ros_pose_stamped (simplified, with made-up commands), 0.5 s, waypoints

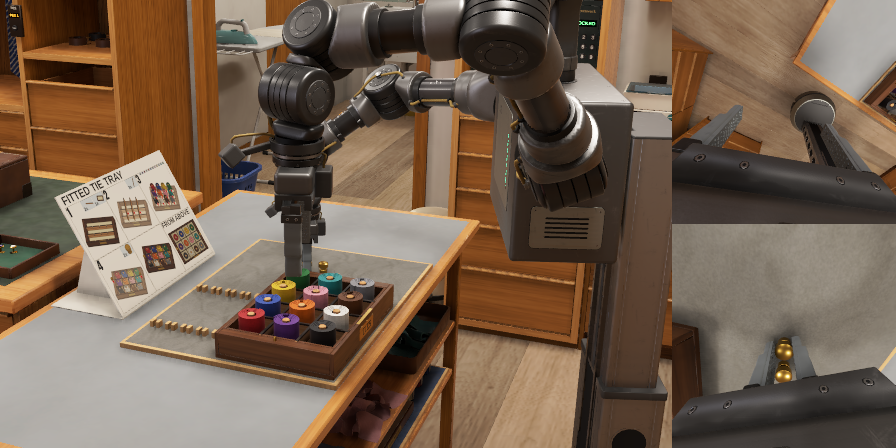R 530 -490 33, 0 0 -100, 16 -99 0, 23. L 449 473 444, 0 0 -100, 0 -100 0, 110. Base. Camera 328 1629 894, 6 -94 -34, -100 -6 0
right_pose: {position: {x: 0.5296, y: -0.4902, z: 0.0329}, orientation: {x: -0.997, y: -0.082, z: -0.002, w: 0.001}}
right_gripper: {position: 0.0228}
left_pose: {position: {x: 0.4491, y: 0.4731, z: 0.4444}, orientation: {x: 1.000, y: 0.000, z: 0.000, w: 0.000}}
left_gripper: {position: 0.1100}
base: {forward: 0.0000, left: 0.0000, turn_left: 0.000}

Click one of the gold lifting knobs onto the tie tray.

right_pose: {position: {x: 0.5173, y: -0.4677, z: 0.0774}, orientation: {x: -0.997, y: -0.082, z: -0.002, w: 0.000}}
right_gripper: {position: 0.0135}
left_pose: {position: {x: 0.4496, y: 0.4725, z: 0.4446}, orientation: {x: 1.000, y: 0.000, z: 0.000, w: 0.000}}
